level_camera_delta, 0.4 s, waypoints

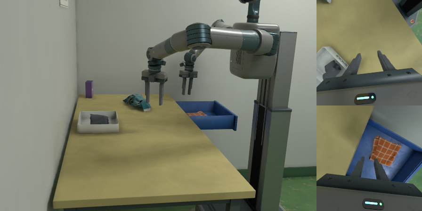R 223 519 2470, -5 100 0, 89 4 46, 38. L -6 430 1794, 2 99 13, 92 3 -38, 64. Base. Camera 708, 1 24 97, 100 -4 0

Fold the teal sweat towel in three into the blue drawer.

R402495413503428512500 L472540637506483498500 B500500500
